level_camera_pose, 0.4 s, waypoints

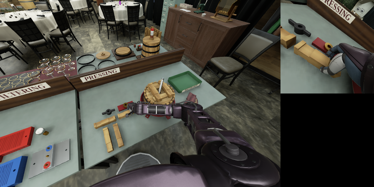R -79 660 344, -16 98 -7, -41 0 91, 27, tips 13 17 104, 20 56 105, 6 56 105, -8 34 53, -18 33 48. Base. Head -14 52. Camera 1447, 0 78 62, 100 0 0
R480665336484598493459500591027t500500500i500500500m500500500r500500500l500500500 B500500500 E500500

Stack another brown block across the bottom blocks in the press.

R481655336484598493459500591012t502525492i499488496m499486494r500500497l500500498
